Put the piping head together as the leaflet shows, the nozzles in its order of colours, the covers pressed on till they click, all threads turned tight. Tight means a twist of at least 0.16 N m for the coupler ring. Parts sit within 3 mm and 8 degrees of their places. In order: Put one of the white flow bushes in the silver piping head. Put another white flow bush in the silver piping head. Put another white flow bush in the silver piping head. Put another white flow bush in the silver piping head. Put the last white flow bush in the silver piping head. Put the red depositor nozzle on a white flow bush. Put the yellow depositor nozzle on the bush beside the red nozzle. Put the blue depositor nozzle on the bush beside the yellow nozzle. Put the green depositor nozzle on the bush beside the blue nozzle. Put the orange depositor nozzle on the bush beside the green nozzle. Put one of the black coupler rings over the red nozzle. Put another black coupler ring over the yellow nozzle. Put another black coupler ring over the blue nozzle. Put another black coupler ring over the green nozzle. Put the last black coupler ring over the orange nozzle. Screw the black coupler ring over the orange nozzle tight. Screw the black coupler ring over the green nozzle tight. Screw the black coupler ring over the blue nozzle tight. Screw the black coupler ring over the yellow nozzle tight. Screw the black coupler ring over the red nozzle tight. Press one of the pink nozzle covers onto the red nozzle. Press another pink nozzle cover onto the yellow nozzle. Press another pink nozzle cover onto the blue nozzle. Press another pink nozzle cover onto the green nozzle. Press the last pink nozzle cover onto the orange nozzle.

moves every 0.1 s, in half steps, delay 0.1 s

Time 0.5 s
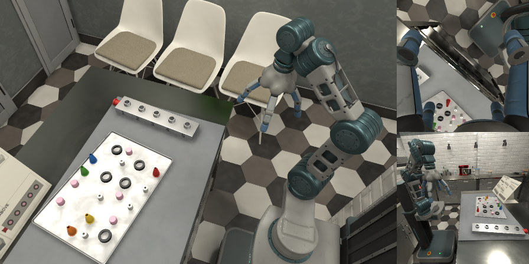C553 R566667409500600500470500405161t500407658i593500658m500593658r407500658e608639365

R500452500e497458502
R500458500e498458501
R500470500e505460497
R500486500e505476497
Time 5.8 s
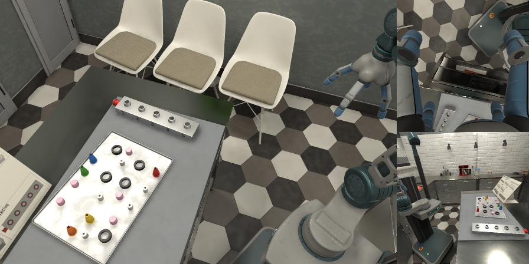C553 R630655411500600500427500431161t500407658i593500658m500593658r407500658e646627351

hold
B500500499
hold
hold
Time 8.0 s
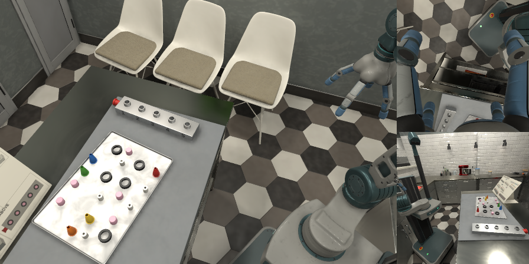C553 R631655411500600500426500432161t500407658i593500658m500593658r407500658e646627351

B510500460
B513499447
R502500501 B516499438
B517499433
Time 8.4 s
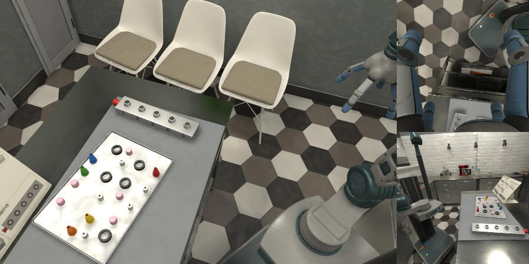C553 R641655413500600500418500443161t500407658i593500658m500593658r407500658e647627351

R500500500 B517499432
B517499433
B515499440
B513499449
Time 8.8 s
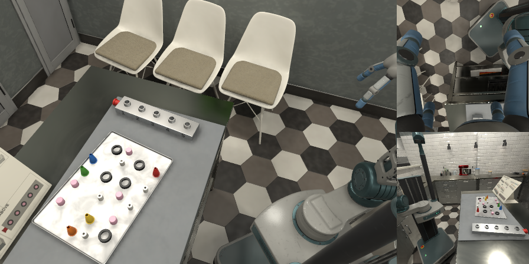C553 R656655414500600500408500461161t500407658i593500658m500593658r407500658e649627352

B510499462
B506500477
hold
R498500500 B502500507
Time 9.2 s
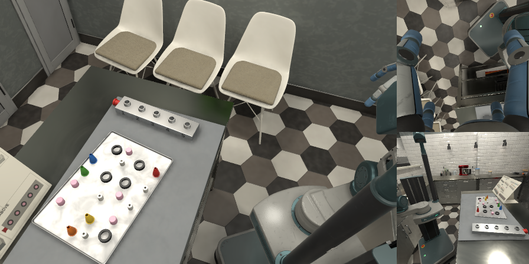C553 R663655413500600500404500471161t500407658i593500658m500593658r407500658e650627352

B504500519
B507500531
B510500541
B512500550
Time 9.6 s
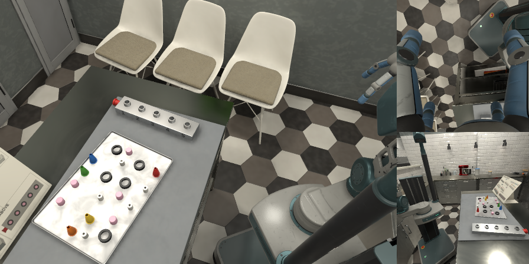C553 R657655418500600500406500465161t500407658i593500658m500593658r407500658e649627356

R498500502 B514501559
B516501566
B518501570
B518501573
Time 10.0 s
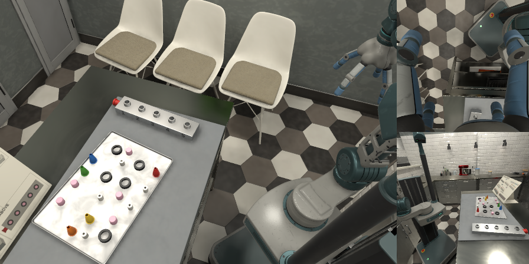C553 R637655430500600500415500448161t500407658i593500658m500593658r407500658e642627367

B519501576
B519501577
R497500501 B518501575
B517501572
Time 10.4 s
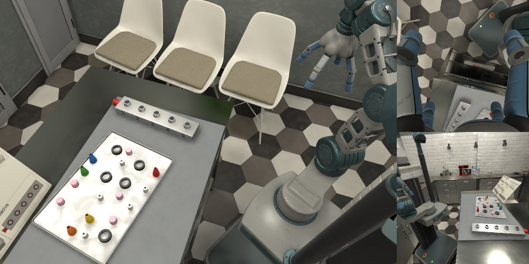C553 R614655439500600500427500432161t500407658i593500658m500593658r407500658e629627379

B516501566
B515501559
B513501550
B510501540
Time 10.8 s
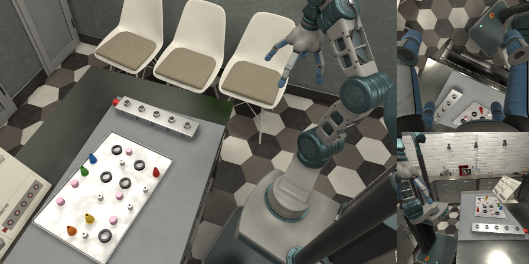C553 R586655443500600500444500417161t500407658i593500658m500593658r407500658e616627388

R503498500 B507500528
B505500517
R503500500 B503500508
B504500512
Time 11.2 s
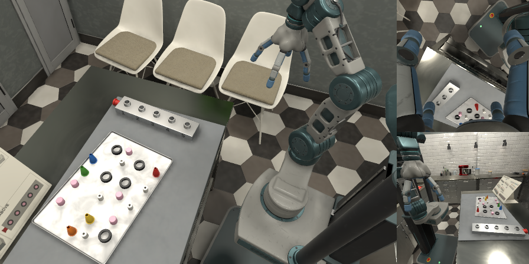C553 R577655443500600500451500413161t500407658i593500658m500593658r407500658e610627391

B510500527
B517501545
B520501555
R497500500 B520501555
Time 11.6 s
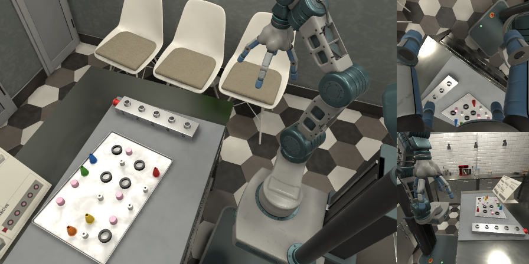C553 R563655443500600500460500408161t500407658i593500658m500593658r407500658e603627393

B518501547
B512501532
B505500513
hold
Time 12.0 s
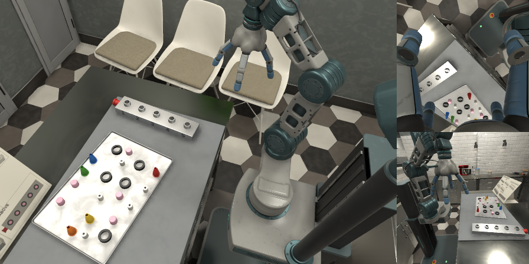C553 R545655440500600500472500404161t500407658i593500658m500593658r407500658e590627396

R504500500
hold
hold
hold
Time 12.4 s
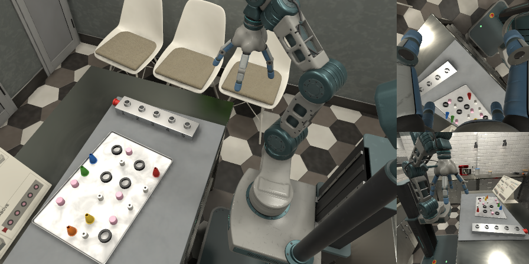C553 R546655440500600500472500404161t500407658i593500658m500593658r407500658e590627396

R481510483500504500500t500506500i494500500m500494500r506500500
R458522464500506500500t500512500i488500500m500488500r512500500
R436534445500508500500t500511500i489500500m500489500r511500500
R423540434500508500500t500511499i489500499m500489499r511500499
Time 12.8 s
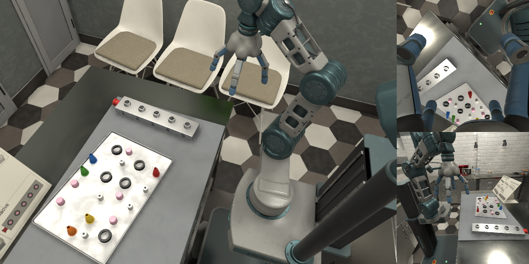C553 R540658435500600500469500405150t500416658i585500658m500585658r415500658e590627396

R416544426500508500500t500511500i489500500m500489500r511500500
R412546424498510501500t500511500i489500500m500489500r511500500
R412548424498510501500t500512500i488500500m500489500r512500500
R412548424498510501500t500511500i489500500m500489500r511500500
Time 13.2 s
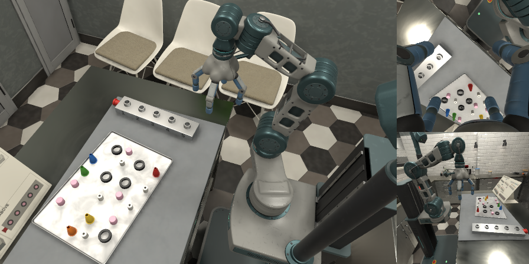C553 R522668419501600501462501408124t500429658i572500658m500572658r428500658e587628397

R412548424499512503500t500512500i489500500m500489500r511500500
R412548424499512503500t500512500i489500500m500489500r511500500
R412546424498512501500t500512500i489500500m500489500r511500500
R410548423498512501500t500512500i488500500m500488500r512500500
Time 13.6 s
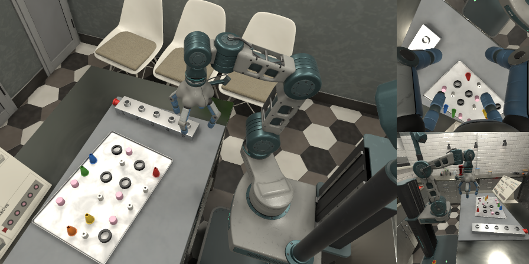C553 R503679403501600501454501411096t500445658i559500658m500559658r441500658e576627400

R410548423499512503500t500512500i488500500m500488500r512500500
R411548422499512503500t500512500i488500500m500488500r512500500
R412546424499514503500t500513500i487500500m500487500r513500500
R412548424499514503500t500513500i487500500m500487500r513500500
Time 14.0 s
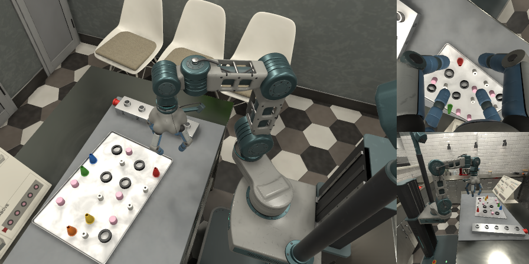C553 R484689386501600500445501416067t500460658i545500658m500545658r455500658e557627399

R412548424499512503500t500512500i487500500m500487500r513500500
R411548425498512501500t500506500i487500500m500487500r513500500
R411548425498512501500t500504500i494500500m500494500r506500500e401522460
R410548423499512503500i497500499m500497499r503500499e403528456
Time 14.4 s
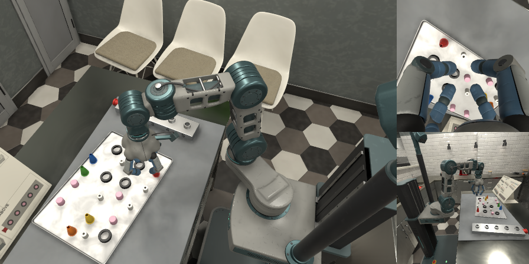C553 R466699369501600500437501422039t500473658i530500658m500530658r470500658e537628391

R412548424499512503500t500505499i495500498m500495498r505500498
R411548425499512503500t500501500i497500500m500497500r503500500
R414544427501512502500t500499500
R419536431501512502500
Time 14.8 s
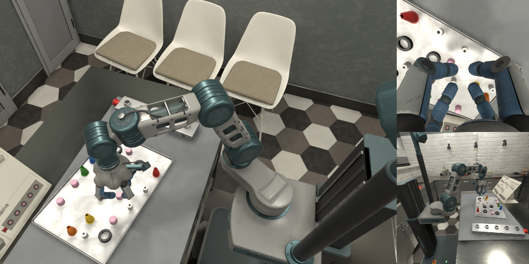C553 R447710353501600500431501428032t500476657i526500657m500526657r474500657e516635380

R417526428499510503500
R412518426499510503500
R414524427499508503500
R424536435499508503500
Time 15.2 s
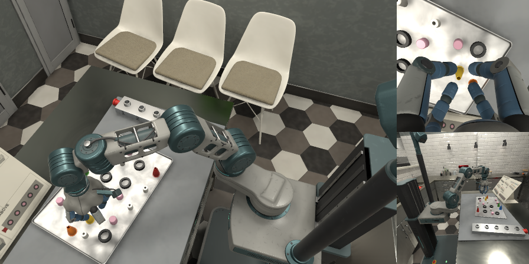C553 R429715337501600500425501434033t500474658i526500658m500526658r474500658e497644366

R448544458
R472546479499502503500
R490530494499502503500
R497510499
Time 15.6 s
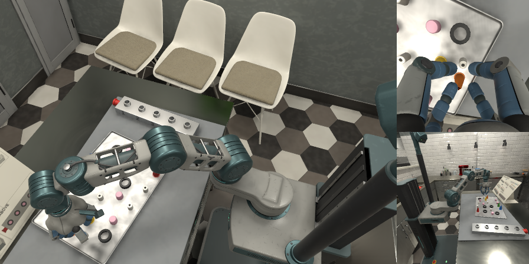C553 R420724329501600500423501436033t500474658i526500658m500526658r474500658e486654356

hold
hold
hold
hold
R501524502
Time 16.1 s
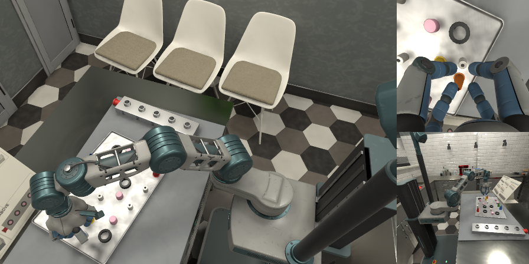C553 R419724329500600500423500436033t500474658i526500658m500526658r474500658e486654356

R503548501e499516505
R503556501
R501548502t500505500i494500500m500494500r506500500
R500532500
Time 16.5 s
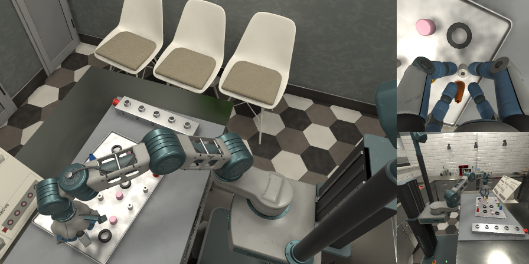C553 R420734329500600500423500436033t500474658i526500658m500526658r474500658e486656356

R500516500t500505500i494500500m500494500r506500500
Rt500505500i494500500m500494500r506500500
Rt500505500i494500500m500494500r506500500
Rt500506500i494500500m500494500r506500500
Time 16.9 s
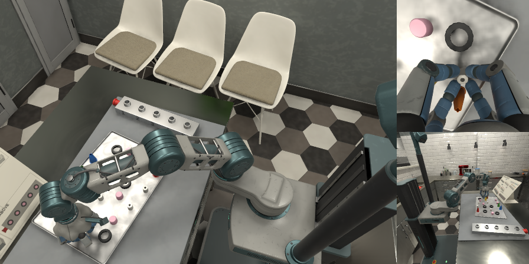C553 R420737329500600500423500436021t500480658i519500658m500519658r481500658e485658357

Rt500501499i499500499m500497499r501500499
Rt500504498i493500497m500494497r507500497
Rt500507496i488500494m500489494r512500494
R500496500t500509495i485500492m500486492r515500492
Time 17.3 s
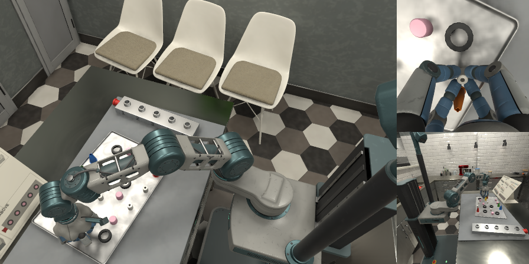C553 R420737329500600500423500436015t500482658i517500658m500516658r483500658e485658357

R500472500m500487493
R500446504
R503430526
R505428553
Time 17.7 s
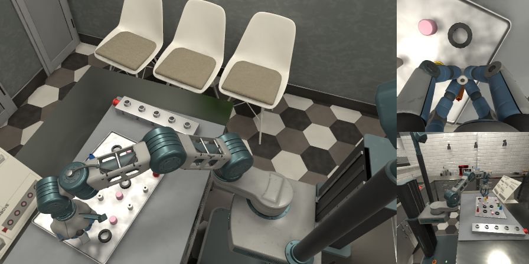C553 R420729330500600500423500436014t500483657i516500658m500515657r484500658e486656357

R509442585500502500500
R512462609500504500500
R515480623502506499500
R514492625501508497500e524490569
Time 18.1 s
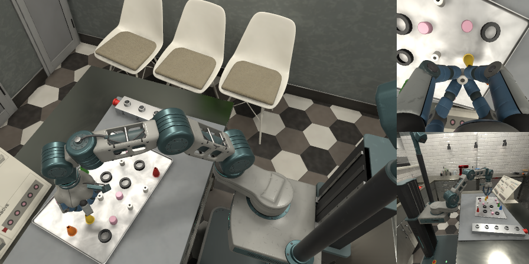C553 R422718349499600500422499438014t500483657i516500658m500515657r484500658e491649367

R513498624499508498500e523494572
R513500626500508500500e520494567
R514500625502508499500
R513500624502508499500
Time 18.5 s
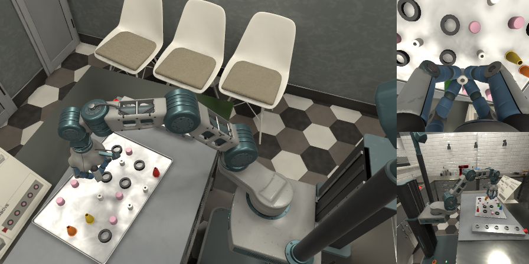C553 R425718373500600500418500442014t500483657i516500658m500515657r484500658e496646382

R512500625500510500500
R513500626500510500500
R514500625500508500500
R513500624500508500500
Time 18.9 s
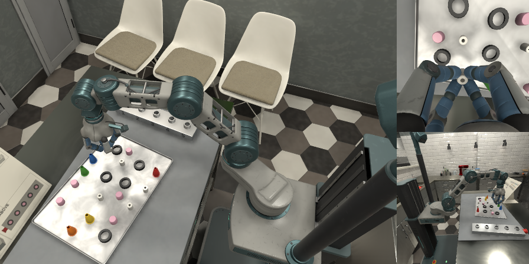C553 R428718404500600500414500448014t500483657i516500658m500515657r484500658e499646395

R513500624502510499500
R514500625502510499500e501528555
R513500624501508502500
R513500626501510502500
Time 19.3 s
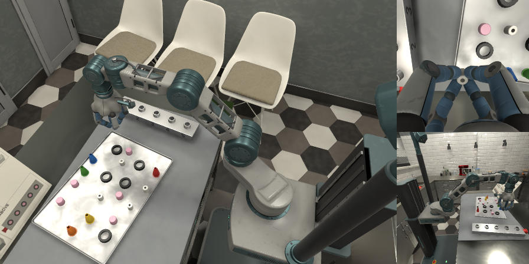C553 R431718431500600500411500454014t500483657i516500658m500515657r484500658e499650407

R512502625500508500500
R510504619503508501500
R512508609506508506500e486540536
R511512591508506509500e499524526
